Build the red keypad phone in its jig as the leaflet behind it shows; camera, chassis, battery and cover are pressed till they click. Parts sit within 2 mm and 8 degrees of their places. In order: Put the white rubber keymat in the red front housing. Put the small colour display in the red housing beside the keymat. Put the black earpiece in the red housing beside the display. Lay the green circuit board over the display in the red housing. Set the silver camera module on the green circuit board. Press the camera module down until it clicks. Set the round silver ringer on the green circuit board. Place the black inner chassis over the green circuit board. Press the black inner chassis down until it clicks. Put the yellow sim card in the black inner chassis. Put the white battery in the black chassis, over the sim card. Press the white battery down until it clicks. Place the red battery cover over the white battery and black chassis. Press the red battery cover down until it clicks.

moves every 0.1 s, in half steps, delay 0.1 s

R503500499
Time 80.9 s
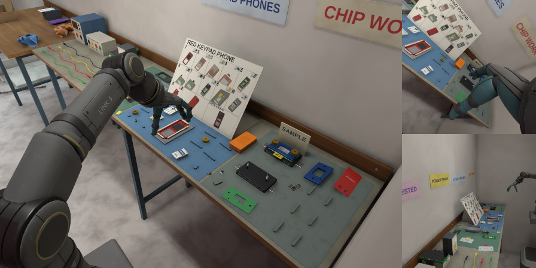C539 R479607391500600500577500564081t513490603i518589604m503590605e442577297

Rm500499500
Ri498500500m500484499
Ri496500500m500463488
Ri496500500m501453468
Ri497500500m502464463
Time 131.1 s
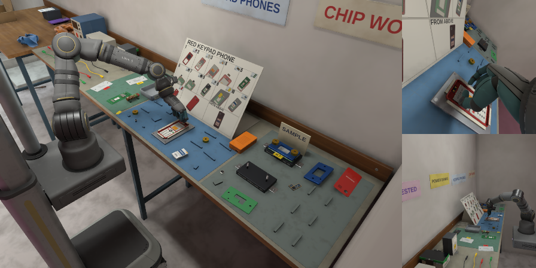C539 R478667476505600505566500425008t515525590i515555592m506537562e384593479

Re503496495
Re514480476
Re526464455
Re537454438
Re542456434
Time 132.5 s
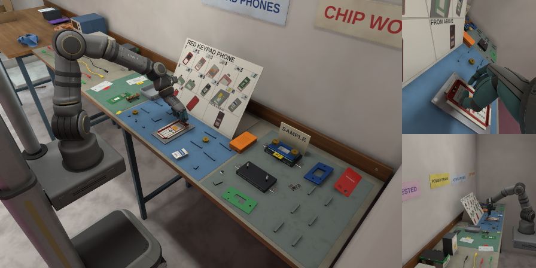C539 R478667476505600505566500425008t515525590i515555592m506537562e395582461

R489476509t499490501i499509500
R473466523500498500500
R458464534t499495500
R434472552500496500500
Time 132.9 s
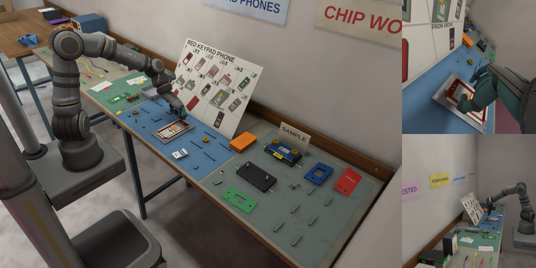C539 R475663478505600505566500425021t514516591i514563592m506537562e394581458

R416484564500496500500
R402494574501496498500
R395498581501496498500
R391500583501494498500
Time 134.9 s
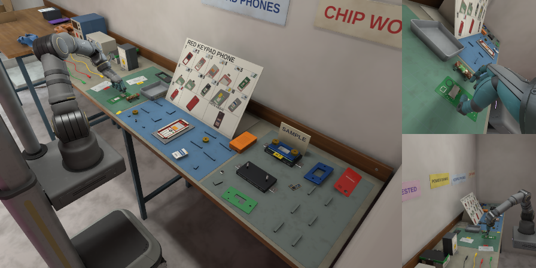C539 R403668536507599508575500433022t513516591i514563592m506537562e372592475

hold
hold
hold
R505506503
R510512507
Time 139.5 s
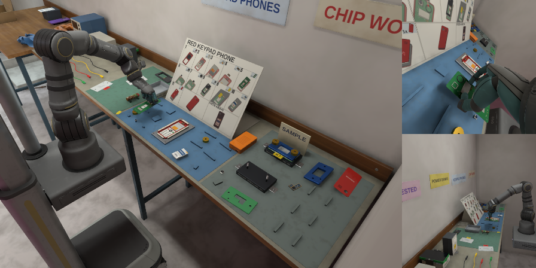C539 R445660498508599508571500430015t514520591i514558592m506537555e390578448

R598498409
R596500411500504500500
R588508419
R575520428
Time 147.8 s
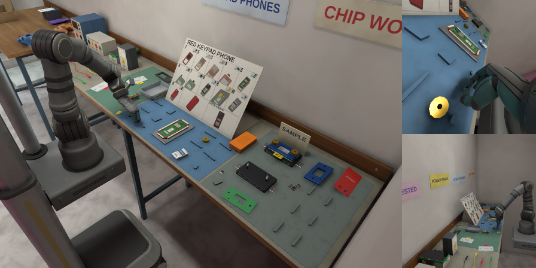C539 R430675485505600504562500422000t515529590i515547592m506537562e390578445

Rt500500499i500499499
Rt501503498i501497497m500500498
Ri501496497m500500497
Rt501504498
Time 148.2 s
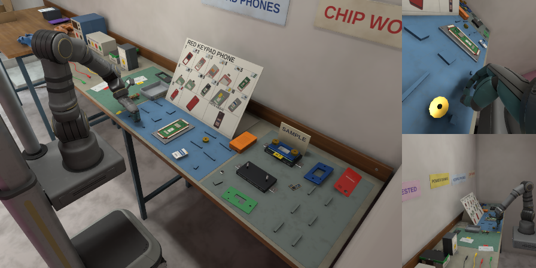C539 R430675485505600504562500422000t515529590i516546592m506537562e390578445

Rm500500497
hold
Rm500500497
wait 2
R503490499m500500498
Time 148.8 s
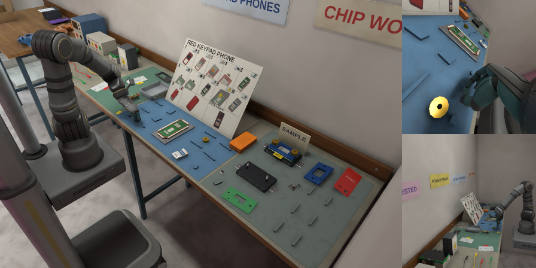C539 R430675485505600504562500422000t515529590i516546592m506537557e390578445

R506480499
R521472497
R541472496
R570480492500498500500
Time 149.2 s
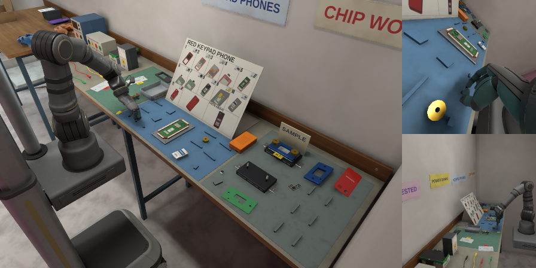C539 R430672485505600504563500422000t515529590i516546592m506537555e391577443

R593490490501498498500
R612496488501496498500
R620500487501496498500
R623500486502496497500e494510559
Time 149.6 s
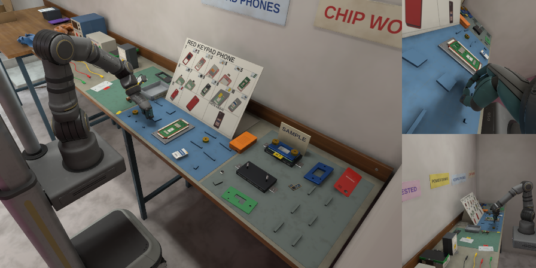C539 R444670484505600505563500423000t515529590i516546592m506537555e392578444

R620500487502496497500
R610498487501496496500
R599498489501496496500
R583500491
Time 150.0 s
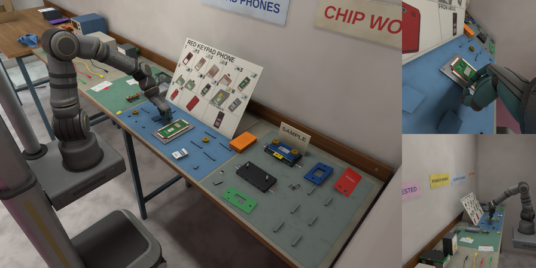C539 R465670481506600505565500424000t515529590i516546592m506537555e392580454

R568502493501498498500
R552506494
R537506496
R523504498
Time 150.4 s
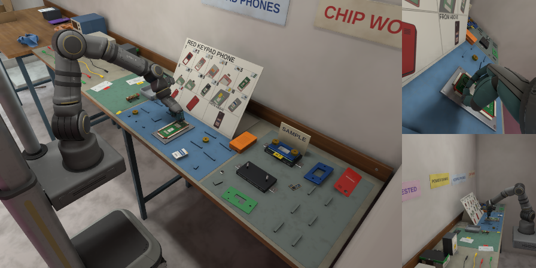C539 R476670480507600506566500425000t515529590i516546592m506537555e394583462

R510502499
hold
hold
R498504499500498500500
R498508499502498501500
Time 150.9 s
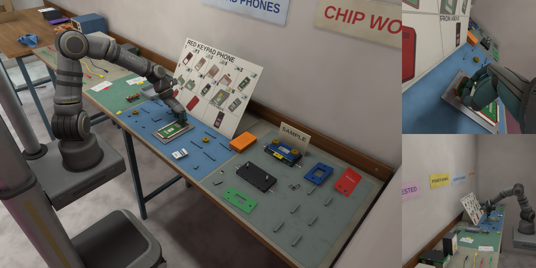C539 R478671479507600506566500425000t515529590i516546592m506537555e395584464

R498510499
R500510500
hold
hold
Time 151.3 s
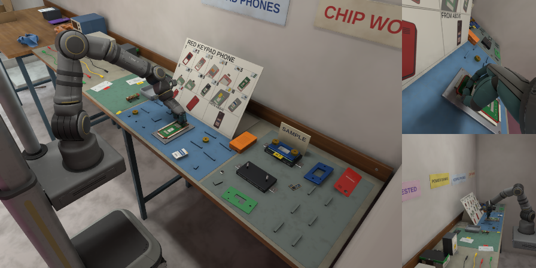C539 R477672479507600507567500425000t515529590i516546592m506537555e396584464

hold
Ri500497499m500500499
Rt500501500i500499500m500500499
Rt500499500i500501500m500500501
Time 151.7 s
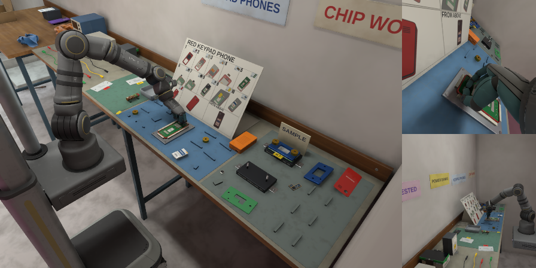C539 R477672479507600507567500425000t515529590i516546592m506537555e396584464

Rt500498500m500500501
Rt500497500i500503500
Rt500497500i500505500
Rt500499500i499505500m500500504
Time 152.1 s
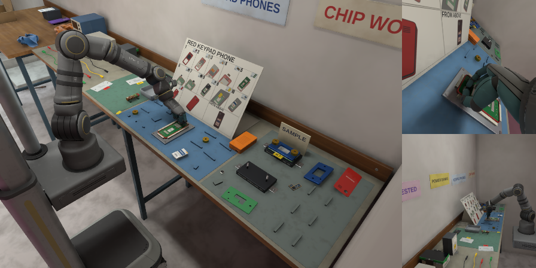C539 R477672479507600507567500425002t515527590i516547592m506537555e396584464

Rt500501500m500500505
R501498498m500500505
R501490498m500500504
R499482497
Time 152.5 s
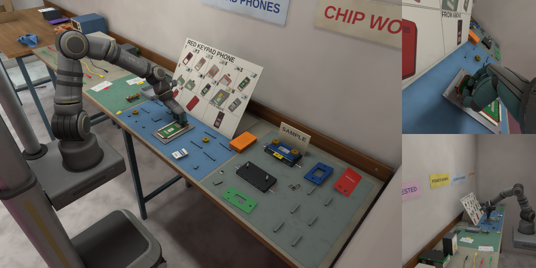C539 R477672479507600507567500425005t515527590i515552592m506537560e396584464

R496472495
R491466492
R488468489
R487474487
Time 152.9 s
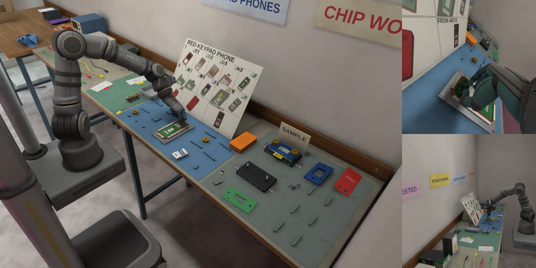C539 R476668479507600507567500425005t515527590i515552592m506537562e395582461

R491484492
hold
hold
hold
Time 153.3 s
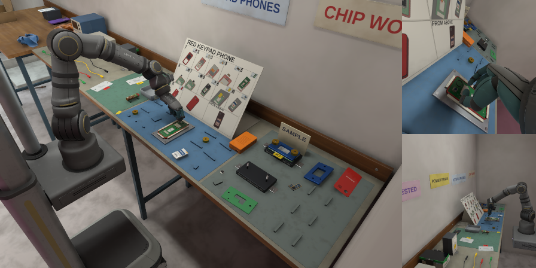C539 R475665477507600507567500425005t515527590i515552592m506537562e394580456

hold
Rt510503502i500504502m499499504
Rt528518499i499530508m498508525
Rt538532490i503554500m496543543
Rt530544479i506556490m498581526
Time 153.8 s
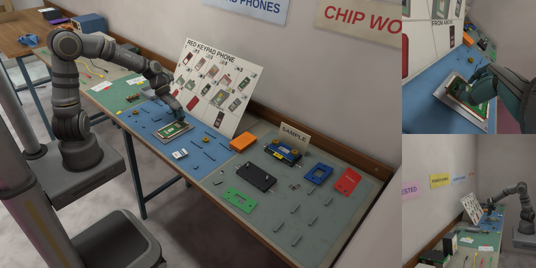C539 R475665477507600507567500425006t533535592i514569599m505538578e394580456

Rt509545471i507537485m500581500
Rt493533478i506516489
Rt495516486m501518488
Rt495503498i499495505m500501499
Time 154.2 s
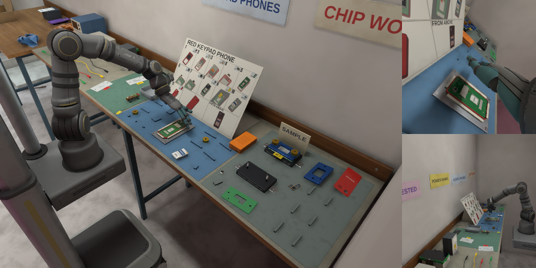C539 R475665477507600507567500425024t553583564i521616586m503623591e394580456

Rt497488508i493468520m499464515
Rt489476512i492441522m500425503
Rt480465508i495435513m502421472
Rt473463497i499451501m503449461
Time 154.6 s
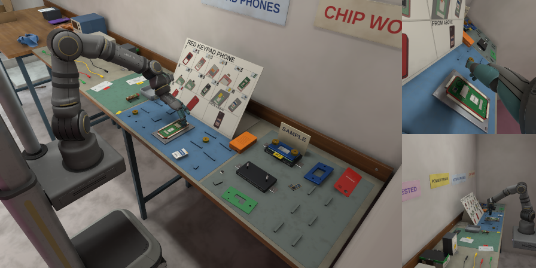C539 R475665477507600507567500425000t543570573i514577607m503569603e394580456

Rt480474495i501476497
Rt488485497i501491498
Rt494494498m500499495
R502500501499500497500m500500496
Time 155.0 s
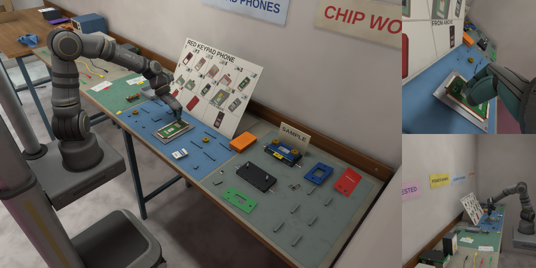C539 R475665477507600507567500425000t521539569i514543605m505536566e394580456

R501502506491498489500t498499499i500498499
R502506511482494480500t499499499
R502508518475492473500t499499499m500500499
R504512519475492473500i500499500
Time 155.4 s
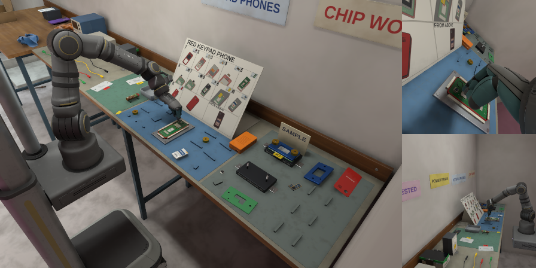C539 R475666478513599501567492427000t518537568i515540604m505536563e393581458

R503514517480494479500i500500501
R503518509
R502516504
R502516501
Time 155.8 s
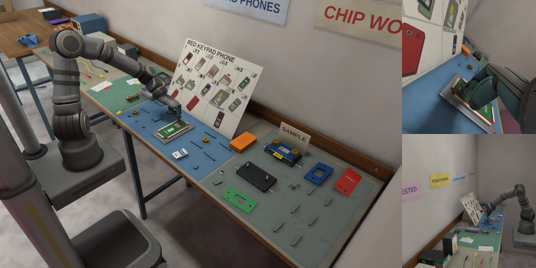C539 R476668480524597491568476431000t518537567i515539604m505536562e390584466

R502514501
R502518501
R502520501i499502501
R503524499
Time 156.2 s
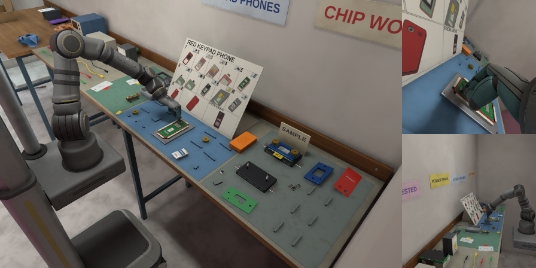C539 R476669480525596491568476431000t518537567i515539604m505536562e390585468

hold
hold
hold
R503514499
R501504498
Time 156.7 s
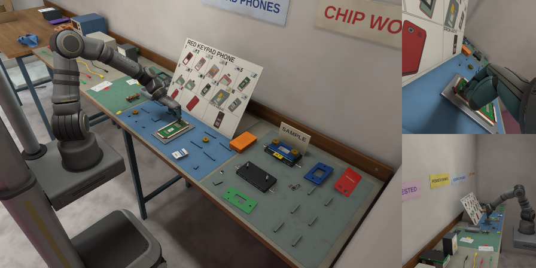C539 R476669480525596491568475431000t518537567i515540604m505536562e390585468

R501492498503502509500i500502501
R499482494504502515500
R497476491509502523500
R495476487511500529500i500499500
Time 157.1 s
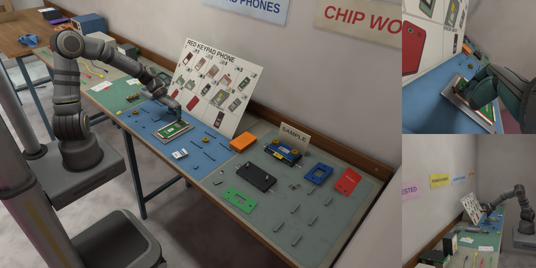C539 R476668480523597491568478430000t518537567i514541605m505536562e391584466

R493480486512500532500
R493486486512502532500
R495490489
hold
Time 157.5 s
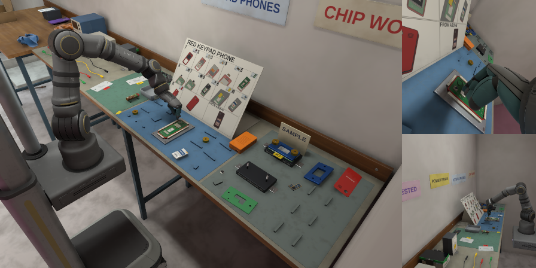C539 R474665479507600497570493429000t518537567i515540605m505536562e394581458

R500498500502500504500
hold
hold
hold
